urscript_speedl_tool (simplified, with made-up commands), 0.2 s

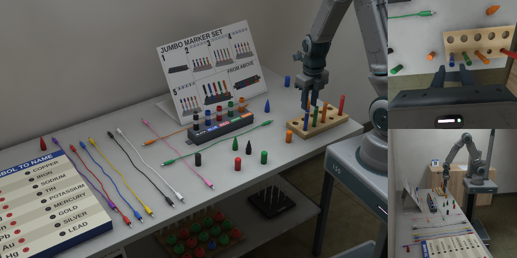R 373 923 1445, 0 100 -1, 84 0 54, 32. Base. Camera 1055, -1 58 82, 100 2 0

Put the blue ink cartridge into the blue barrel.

speedl(in_tool([0.006, -0.008, 0.090, 0.00, 0.00, 0.00]), a=5)
rq_move(181)
set_base([0.000, 0.000, 0.00])
